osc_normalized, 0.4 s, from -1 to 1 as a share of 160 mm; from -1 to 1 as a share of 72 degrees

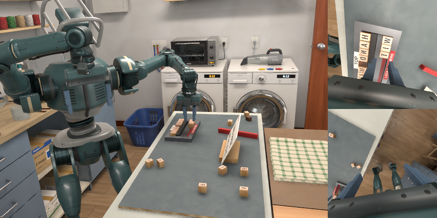R 478 -44 1175, 0 0 -100, 0 -100 0, 110. L 198 462 930, 0 -1 -100, 69 72 -1, 31. Base. Camera 1383 -195 1456, -86 38 -33, 42 90 -7

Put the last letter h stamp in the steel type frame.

[0.000, 0.000, 0.000, 0.000, 0.000, 0.000, -1.00, 0.361, -0.399, 0.072, -0.002, 0.002, -0.155, 0.33, 0.000, 0.000, 0.000]
